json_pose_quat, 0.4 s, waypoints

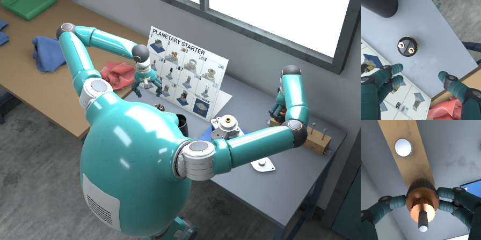R 574 -258 96, 0 1 -100, -96 26 0, 46, tips 0 -31 130, 12 32 131, -12 32 131. L 310 264 134, 1 0 -100, -71 70 0, 62, tips 0 40 146, 12 -39 147, -12 -39 147. Base. Camera -500 -706 1465, 45 44 -78, 63 -77 -8
{"right": {"position": [0.574, -0.258, 0.096], "rotation": [0.002, -0.606, 0.795, 0.003], "gripper": 0.046, "thumb": [0.000, -0.031, 0.130], "index": [0.012, 0.032, 0.131], "middle": [-0.012, 0.032, 0.131]}, "left": {"position": [0.310, 0.264, 0.134], "rotation": [0.004, -0.386, 0.922, 0.001], "gripper": 0.062, "thumb": [0.000, 0.040, 0.146], "index": [0.012, -0.039, 0.147], "middle": [-0.012, -0.039, 0.147]}, "base": [0.000, 0.000, 0.000]}

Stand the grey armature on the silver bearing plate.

{"right": {"position": [0.574, -0.258, 0.104], "rotation": [-0.004, -0.607, 0.795, 0.002], "gripper": 0.028, "thumb": [0.000, -0.011, 0.121], "index": [0.012, 0.013, 0.124], "middle": [-0.012, 0.013, 0.124]}, "left": {"gripper": 0.063, "middle": [-0.012, -0.040, 0.147]}, "base": [-0.001, 0.000, 0.000]}
